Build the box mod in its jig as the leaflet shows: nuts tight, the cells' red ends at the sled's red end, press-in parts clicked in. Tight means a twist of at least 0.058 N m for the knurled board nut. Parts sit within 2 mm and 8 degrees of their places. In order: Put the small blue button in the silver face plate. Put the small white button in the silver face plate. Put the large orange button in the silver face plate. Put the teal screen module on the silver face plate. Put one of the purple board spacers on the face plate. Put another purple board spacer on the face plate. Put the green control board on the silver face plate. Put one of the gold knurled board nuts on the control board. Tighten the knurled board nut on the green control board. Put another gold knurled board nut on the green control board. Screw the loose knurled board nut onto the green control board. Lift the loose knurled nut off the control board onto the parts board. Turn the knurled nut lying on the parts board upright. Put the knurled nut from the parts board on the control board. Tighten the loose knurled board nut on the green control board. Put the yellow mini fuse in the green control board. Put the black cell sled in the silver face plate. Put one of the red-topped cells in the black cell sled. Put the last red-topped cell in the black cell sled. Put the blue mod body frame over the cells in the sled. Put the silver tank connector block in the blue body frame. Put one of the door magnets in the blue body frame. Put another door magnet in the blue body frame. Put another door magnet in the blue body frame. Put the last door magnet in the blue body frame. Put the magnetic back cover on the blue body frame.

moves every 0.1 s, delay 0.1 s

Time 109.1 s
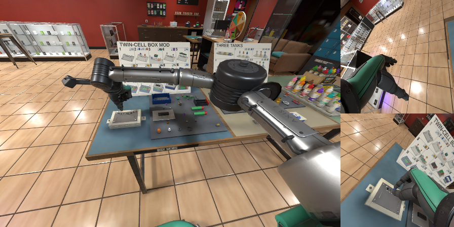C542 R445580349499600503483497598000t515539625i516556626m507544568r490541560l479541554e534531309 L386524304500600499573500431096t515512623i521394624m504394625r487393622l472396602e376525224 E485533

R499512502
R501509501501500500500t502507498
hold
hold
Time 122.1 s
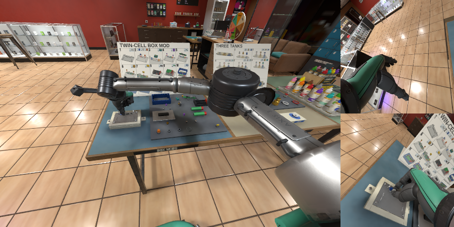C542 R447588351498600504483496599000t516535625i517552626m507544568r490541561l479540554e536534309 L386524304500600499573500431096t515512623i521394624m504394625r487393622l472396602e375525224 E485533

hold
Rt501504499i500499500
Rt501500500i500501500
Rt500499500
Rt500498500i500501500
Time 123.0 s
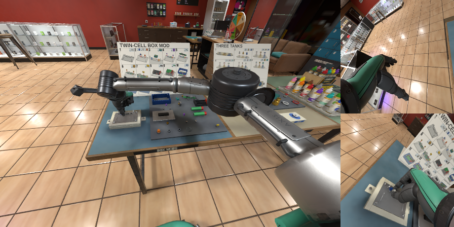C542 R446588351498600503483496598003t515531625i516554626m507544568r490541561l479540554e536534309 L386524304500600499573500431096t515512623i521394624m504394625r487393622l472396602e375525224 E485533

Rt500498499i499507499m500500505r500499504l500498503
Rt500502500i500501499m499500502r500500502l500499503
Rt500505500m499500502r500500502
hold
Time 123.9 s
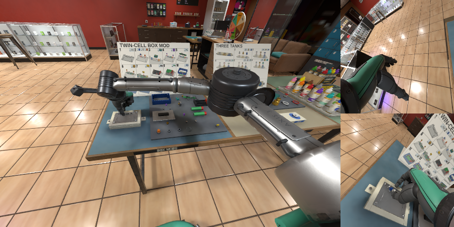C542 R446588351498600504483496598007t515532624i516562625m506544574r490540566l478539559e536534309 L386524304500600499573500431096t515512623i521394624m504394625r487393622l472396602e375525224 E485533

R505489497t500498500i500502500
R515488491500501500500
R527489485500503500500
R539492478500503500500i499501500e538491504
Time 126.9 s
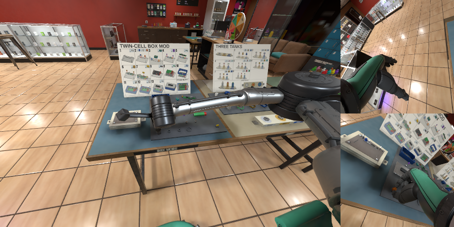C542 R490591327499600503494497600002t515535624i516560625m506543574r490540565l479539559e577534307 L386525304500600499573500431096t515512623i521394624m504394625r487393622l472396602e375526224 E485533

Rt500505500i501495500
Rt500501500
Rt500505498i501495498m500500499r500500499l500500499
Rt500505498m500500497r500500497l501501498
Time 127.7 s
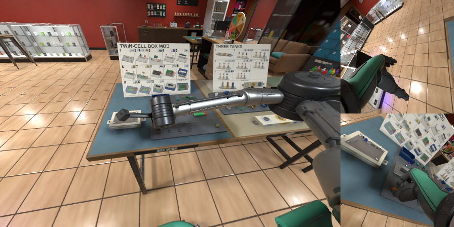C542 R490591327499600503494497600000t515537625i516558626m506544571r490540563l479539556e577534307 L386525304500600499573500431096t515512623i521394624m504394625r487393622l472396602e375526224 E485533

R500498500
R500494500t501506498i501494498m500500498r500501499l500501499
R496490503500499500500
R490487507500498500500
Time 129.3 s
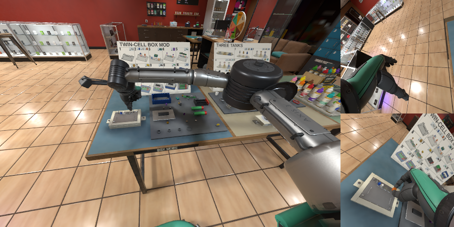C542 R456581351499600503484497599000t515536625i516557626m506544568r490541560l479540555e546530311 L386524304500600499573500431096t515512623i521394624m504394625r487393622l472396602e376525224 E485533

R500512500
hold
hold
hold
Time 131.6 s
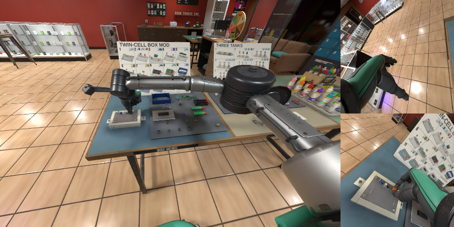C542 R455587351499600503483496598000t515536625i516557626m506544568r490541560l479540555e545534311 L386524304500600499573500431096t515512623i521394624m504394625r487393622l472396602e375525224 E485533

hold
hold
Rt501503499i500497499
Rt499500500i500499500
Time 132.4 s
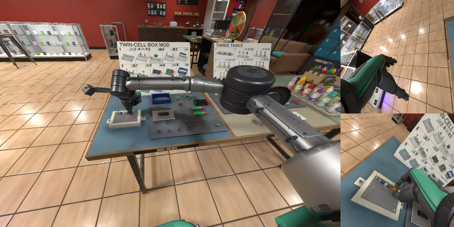C542 R455587351499600503483496598003t515534625i516559626m506544568r490541560l479540555e545534311 L386524304500600499573500431096t515512623i521394624m504394625r487393622l472396602e375525224 E485533

Rt500496500i499504500m500500502r500500502l500500502
Rm500499503r500499503l500499503
Rt500497500m500499504
Rm500499503r500500502l501499503
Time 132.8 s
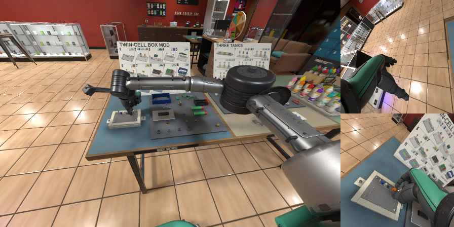C542 R455587351499600503483496598007t515531625i515562626m506543570r490540563l478540557e545534311 L386524304500600499573500431096t515512623i521394624m504394625r487393622l472396602e375525224 E485533

Rm500500502r500500502
Rm500501502r500500502
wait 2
R501491499
R501481499
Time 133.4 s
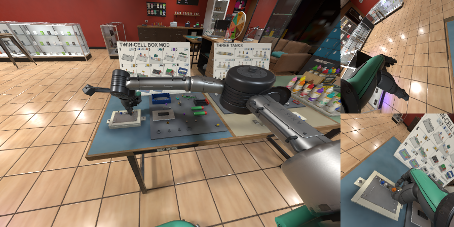C542 R455587351499600503483496598009t515530625i515563626m506544574r490540565l479539559e545534311 L386524304500600499573500431096t515512623i521394624m504394625r487393622l472396602e375525224 E485533

R500470500t500501500
R500466500e500482498
R500467500
R500474500
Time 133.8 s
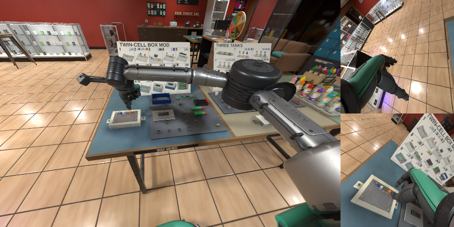C542 R455577351498600503483496598008t515530625i515563626m506544574r490540565l479539559e545529311 L386524304500600499573500431096t515512623i521394624m504394625r487393622l472396602e375525224 E485533

R500486500
hold
hold
hold
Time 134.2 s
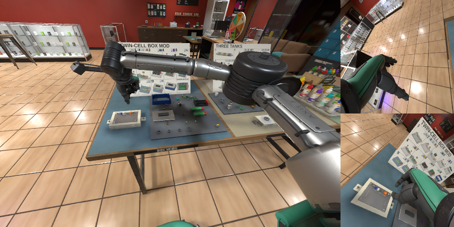C542 R455570352499600503483496598008t515531625i515563626m506544574r490540565l479539559e545526310 L386525304500600499573500431096t515512623i521394624m504394625r487393622l472396602e375526224 E485533

B500501501
B502505510
B506513527
B510522545
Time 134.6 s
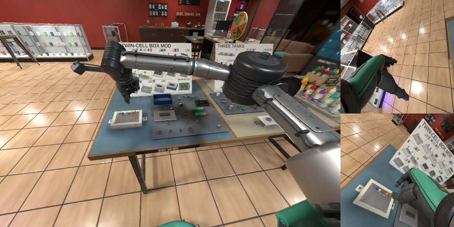C542 R453570351498600503482496598008t515531625i515563626m506544574r490540565l479539559e544526310 L385524303499600499573500432096t515512623i521394624m504394625r487393622l472396602e375525224 E485533

B512528557
B513531562
B512529560
B510524550
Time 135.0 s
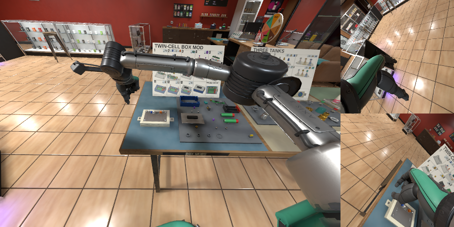C541 R453571350499600503480497598008t515531625i515563626m506544574r490540565l479539559e549527310 L385526301500600499574499433096t515512623i521394624m504394625r487393622l472396602e379526223 E485533

B507516534
hold
hold
hold
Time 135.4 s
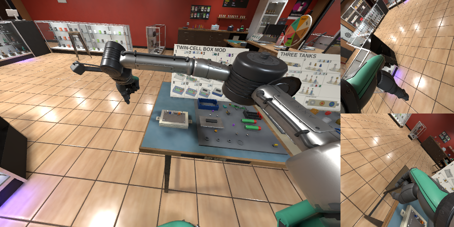C541 R458570353499600503483496598008t515531625i515563626m506544574r490540565l479539559e548525312 L388524306500600500573499431096t515512623i521394624m504394625r487393622l472396602e378525225 E485533

hold
hold
hold
hold
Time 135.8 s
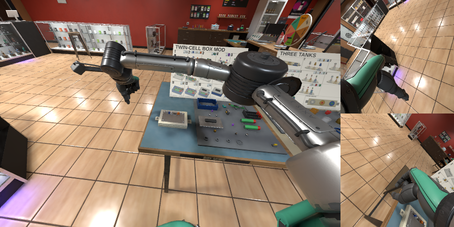C541 R461567353499600503484496599008t515531625i515563626m506544574r490540565l479539559e551522310 L391521306500600499572500430096t515512623i521394624m504394625r487393622l472396602e380521226 E485533

hold
hold
hold
hold
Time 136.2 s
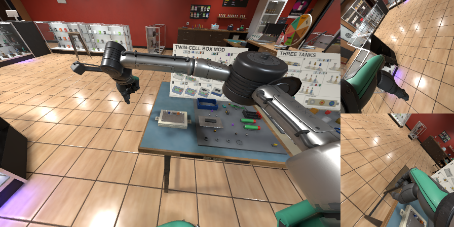C541 R461566353499600503484496599008t515531625i515563626m506544574r490540565l479539559e550522310 L391520306500600499572500430096t515512623i521394624m504394625r487393622l472396602e379521226 E485533

E490499
E465495
E434491
E412489
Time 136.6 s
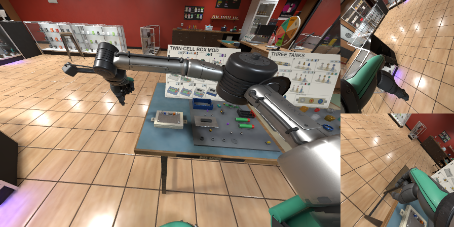C541 R457567351499600503480496598008t515531625i515563626m506544574r490540565l479539559e548522312 L389521302500600499574500433096t515512623i521394624m504394625r487393622l472396602e380522221 E479532

E410489
E432491
hold
hold
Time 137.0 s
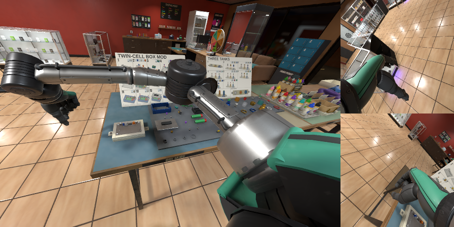C537 R413569325497600503446496584008t515531625i515563626m506544574r490540565l479539559e511525321 L367523254500600499594500465096t515512623i521394624m504394625r487393622l472396602e388524176 E461530

hold
hold
hold
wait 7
R509497506500504500500t500497500i500503500
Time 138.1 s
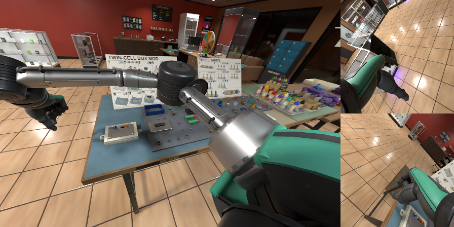C536 R407570319497600502441496581008t515531625i515563626m506544574r490540565l479539559e506525321 L366524246500600499595500470096t515512623i521394624m504394625r487393622l472396602e391525169 E460530

R520495514500509500500
R531495522500514500500t500497500
R538498527500518500500
R542501530500520500500e527498512
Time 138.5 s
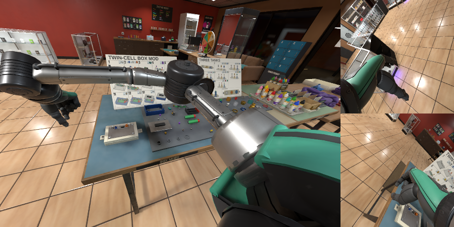C536 R418568327497600503457496590012t515528625i515566626m506544574r490540565l479539559e514525326 L366524246500600499595500470096t515512623i521394624m504394625r487393622l472396602e391525169 E460530

R543503530499520499500e528499511
R543504530499520499500e526499509
R543504530500520499500
R543505530500520499500
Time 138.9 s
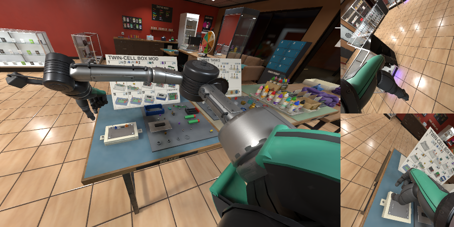C536 R433569338498600503481497598013t515527625i515566626m506544574r490540565l479539559e522525329 L366524246500600499595500470096t515512623i521394624m504394625r487393622l472396602e391525169 E460530

R543505530499520499500
R542505531499520499500e525502505
R542506530500520499500e525502504
R542506530500520499500e524503503
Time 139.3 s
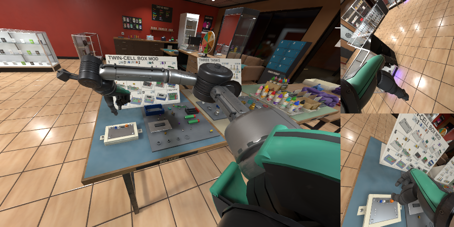C536 R451572352499600502509498600013t515527625i515566626m506544574r490540565l479539559e533526332 L366524246500600499595500470096t515512623i521394624m504394625r487393622l472396602e391525169 E460530

R542506530500520500500e523504502
R543507530500520500500e523503501
R543508530500520499500
R542508530500520499500
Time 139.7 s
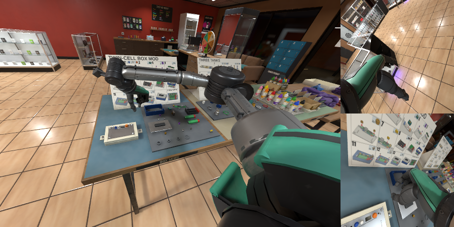C536 R471575366500600502541498591013t515527625i515566626m506544574r490540565l479539559e545528333 L366524246500600499595500470096t515512623i521394624m504394625r487393622l472396602e391525169 E460530

R542508530500520500500
R542508530500520500500
R542509530500519500500
R542509530500519500500e512502499
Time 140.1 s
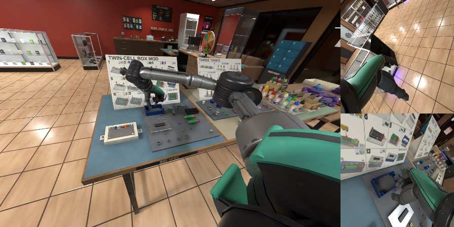C536 R485578377500600502562499578013t515527625i515566626m506544574r490540565l479539559e551531333 L366524246500600499595500470096t515512623i521394624m504394625r487393622l472396602e391525169 E460530

R542511529500519500500e510500499
R538510526500518500500e508503499
R531510521500515500500e504506500
R522509516500511500500e501504500
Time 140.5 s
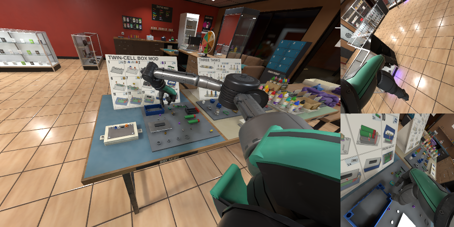C536 R502582389500600501581500559013t515527625i515566626m506544574r490540565l479539559e556532333 L366524246500600499595500470096t515512623i521394624m504394625r487393622l472396602e391525169 E460530

R514508510500507500500
R507505504
hold
R500500500
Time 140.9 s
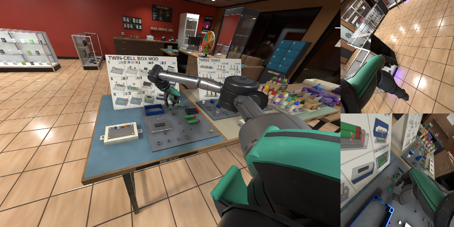C536 R507586393500600501585500552013t515527625i515566626m506544574r490540565l479539559e557533332 L366524246500600499595500470096t515512623i521394624m504394625r487393622l472396602e391525169 E460530

hold
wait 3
R499505503
R498511505t500502500i500499500
R498514504
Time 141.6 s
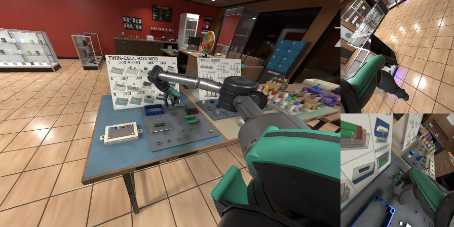C536 R506588394500600500585500552012t515528625i515566626m506544574r490540565l479539559e555534333 L366524246500600499595500470096t515512623i521394624m504394625r487393622l472396602e391525169 E460530

R499512502
R500507500
hold
hold
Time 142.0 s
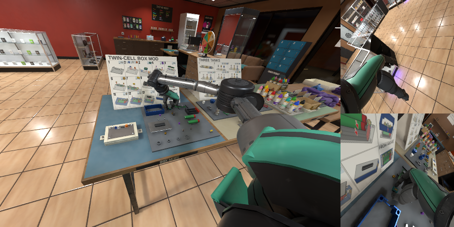C536 R506591394500600501585500552010t515529625i515565626m506544574r490540565l479539559e555535333 L366524246500600499595500470096t515512623i521394624m504394625r487393622l472396602e391525169 E460530

Rt500503500i500496500
Rt500506500i500494500
Ri500493500
Rt500505500i501493500
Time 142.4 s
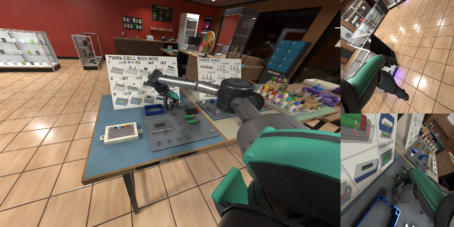C536 R506591394500600501585500552005t515533625i515561626m506544574r490540565l479539559e555535333 L366524246500600499595500470096t515512623i521394624m504394625r487393622l472396602e391525169 E460530

Rt500502499i500496499
Rt500507498i501493497m500500499r500500499l500500499
Rt501511496i502489495m500500497r500500497l500500497
Ri502490496
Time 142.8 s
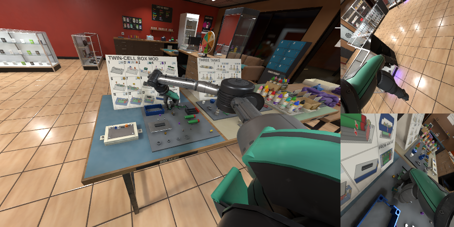C536 R506591394500600501585500552003t515534625i516558625m506544573r490540564l479539558e555535333 L366524246500600499595500470096t515512623i521394624m504394625r487393622l472396602e391525169 E460530

Rt502512497m500500497r500500497l501500497
Rm500500497r500500497l501501497
Ri501490497m500500497
Rt501511497m500500497r500500497l500500498
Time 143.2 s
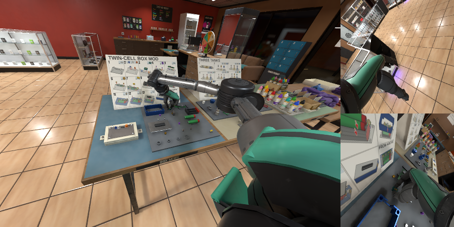C536 R506591394500600501585500552002t515534625i516558625m506544569r491540561l479540555e555535333 L366524246500600499595500470096t515512623i521394624m504394625r487393622l472396602e391525169 E460530

Rm500500497l500500498
Rm500500497r499501497
R500496500
R499491499500499500500m500500497l500501499
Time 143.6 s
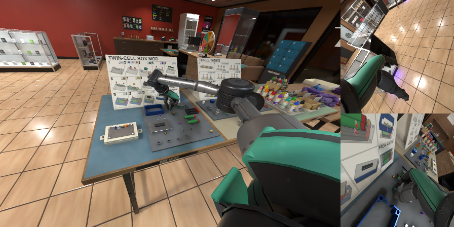C536 R506591394500600501585500552002t515535625i516559626m507544566r490541557l479540553e555535333 L366524246500600499595500470096t515512623i521394624m504394625r487393622l472396602e391525169 E460530

R496485496500493500500
R491481491500487500500m500501498r500501499l500501499
R481479482500480500500
R471479473500476500500
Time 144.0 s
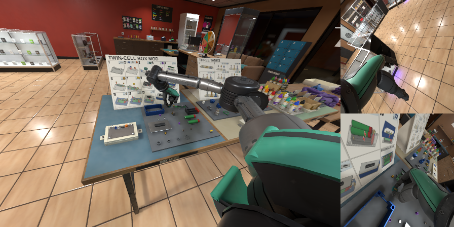C536 R502584390500600501575500566002t515535625i516559626m507545563r490542557l478541551e558533332 L366524246500600499595500470096t515512623i521394624m504394625r487393622l472396602e391525169 E460530

R465482467500475500500t502510497r500502499l500501499e504492499
R463486466500476500500e499492500
R463490466500477500500e495495501
R462492466499477500500e493496501
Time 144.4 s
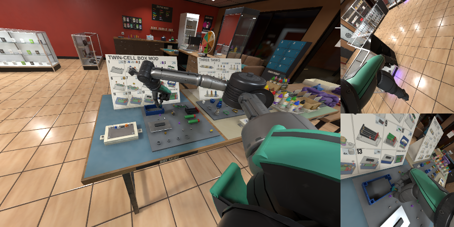C536 R487577376500600502548499588003t515535625i516559626m507545563r490543556l478542551e558530332 L366524246500600499595500470096t515512623i521394624m504394625r487393622l472396602e391525169 E460530

R462494465499477500500e492495501
R463496465500477500500
R463500465500477500500
R463502465499477501500
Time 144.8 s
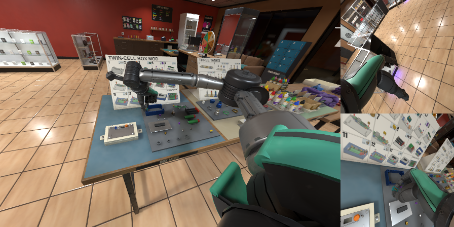C536 R474576363500600502520498598003t515535625i516559626m507545563r490543556l478542551e555529333 L366524246500600499595500470096t515512623i521394624m504394625r487393622l472396602e391525169 E460530

R462505466499476501500
R464508467500475501500e485499501
R469512471500476500500
R476513477500479500500
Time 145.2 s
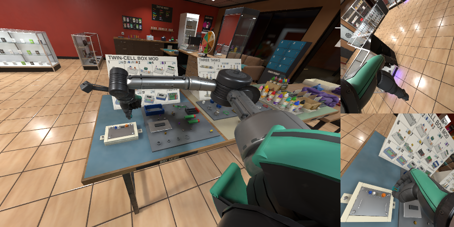C536 R457579348500600501482499598003t515535625i516559626m507545563r490543556l478542551e548529333 L366524246500600499595500470096t515512623i521394624m504394625r487393622l472396602e391525169 E460530

R485514486499484501500
R493513493499489501500
R499509498500494501500
R500505500
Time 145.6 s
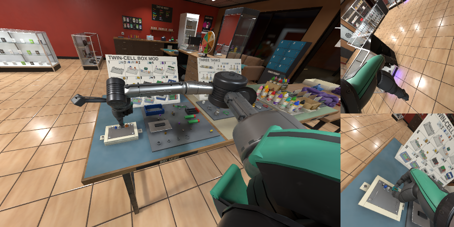C536 R453584344499600501465499594003t515535625i516559626m507545563r490543556l478542551e548532333 L366524246500600499595500470096t515512623i521394624m504394625r487393622l472396602e391525169 E460530

R500502500
hold
hold
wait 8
R500501500
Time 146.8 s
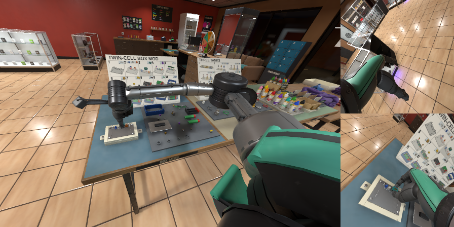C536 R453585344498600501464499593003t515535625i516559626m507545563r490543556l478542551e548532333 L366524246500600499595500470096t515512623i521394624m504394625r487393622l472396602e391525169 E460530

R500502500
R500503500
R500503500
R500503500t500511496
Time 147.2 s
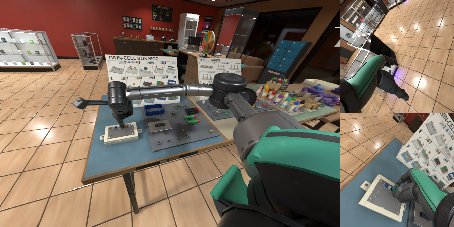C536 R453586344499600501464499593003t515535625i516559626m507545563r490543556l478542551e548532333 L366524246500600499595500470096t515512623i521394624m504394625r487393622l472396602e391525169 E460530

R500502500
R500502500
R500502500
R501502500
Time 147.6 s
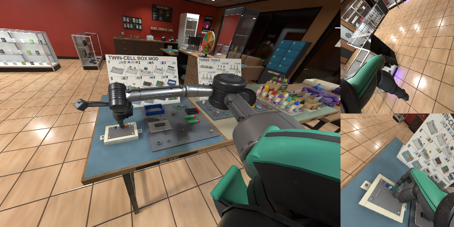C536 R453587344498600501464499593002t514535624i516559626m507545563r490543556l478542551e548533333 L366524246500600499595500470096t515512623i521394624m504394625r487393622l472396602e391525169 E460530

R501502500
hold
R500500500
hold
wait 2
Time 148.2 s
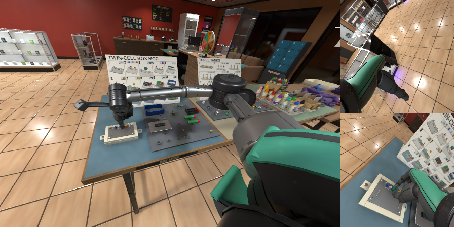C536 R453587344498600501465499593002t514535624i516559626m507545563r490543556l478542551e548533333 L366524246500600499595500470096t515512623i521394624m504394625r487393622l472396602e391525169 E460530

Rt502510497
hold
Rt502508498i502491497
Rt500503499i500497499
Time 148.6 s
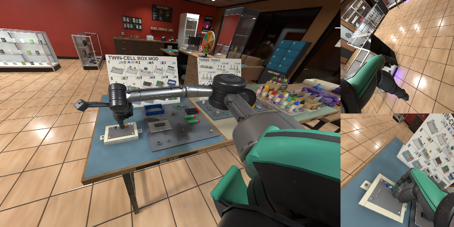C536 R453587344498600501464499593002t515535624i516559626m507545563r490543556l478542551e548533333 L366524246500600499595500470096t515512623i521394624m504394625r487393622l472396602e391525169 E460530

Rt499500500i500501500
Rt500499500
Rt500498500i500502500
Rt500497500i500502500
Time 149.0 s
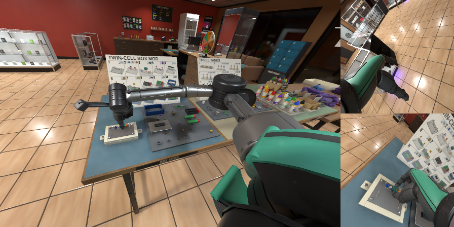C536 R453587344498600501464499593005t515533624i516561626m507545563r490543556l478542551e548533333 L366524246500600499595500470096t515512623i521394624m504394625r487393622l472396602e391525169 E460530

Rt500496500i499504500
Rt500495500i499504500
Ri499504500
Rt500497500
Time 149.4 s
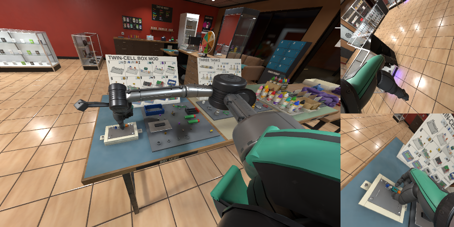C536 R453587344498600501464499593010t515530624i515564626m507545563r490543556l478542551e548533333 L366524246500600499595500470096t515512623i521394624m504394625r487393622l472396602e391525169 E460530

hold
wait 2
R500494499
R502489500t500501500i500498499m500498511r500497510l501497509
R510486502t501503500i501495499
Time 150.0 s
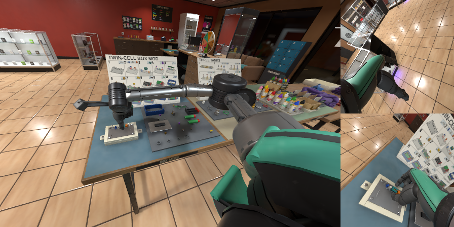C536 R453586344498600501464499593013t514528624i515566626m507545563r490543556l478542551e548533333 L366524246500600499595500470096t515512623i521394624m504394625r487393622l472396602e391525169 E460530

R521487505t501508499i501490498m500499506r500498506l501499505
R535489509t501500500i500500501m499501503r500500503l500500502
R546492511t500504499i500498499m500501500r500500501
R551496512501500500500t500498501i500504501m500500502
